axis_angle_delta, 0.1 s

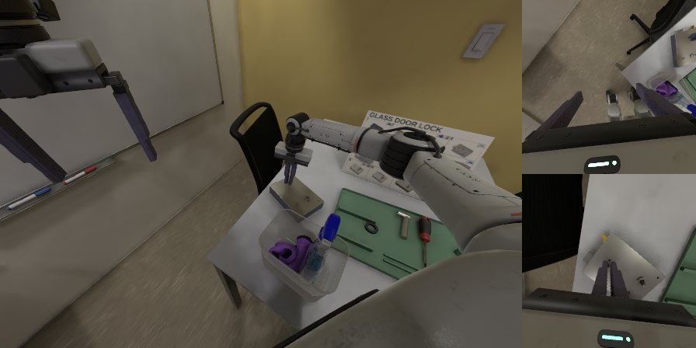R 579 -343 74, 0 0 -100, -76 -65 -1, 8. L 465 121 407, 0 0 -100, 0 -100 0, 128. Base. Head -23 43. Camera 146 -32 597, 67 -29 -68, -39 -92 0

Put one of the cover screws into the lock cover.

right position: 0.3 -0.4 0.0; gripper: 0.0
left position: 0.0 0.0 0.0
